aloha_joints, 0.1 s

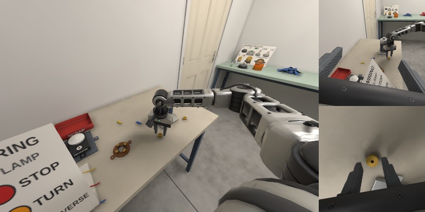R joints 73 51 -86 101 -102 83 -81, 441 -229 33, 0 0 -100, 75 67 0, 37. L joints 26 59 39 112 -53 90 -35, 331 315 444, 45 -87 -18, -87 -40 -29, 110. Torso joints 445. Base. Head -29 36. Camera 117 -43 474, 71 -39 -59, -49 -87 0
[0.450, 1.023, 0.673, 1.952, -0.931, 1.564, -0.607, 1.00, 1.274, 0.882, -1.500, 1.767, -1.784, 1.448, -1.409, 0.33, 0.445, 0.000, 0.000, 0.000, -0.507, 0.627]

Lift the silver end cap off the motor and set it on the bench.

[0.444, 1.017, 0.677, 1.956, -0.934, 1.566, -0.609, 1.00, 1.360, 0.896, -1.471, 1.801, -1.709, 1.534, -1.387, 0.33, 0.447, 0.000, 0.000, 0.000, -0.506, 0.627]
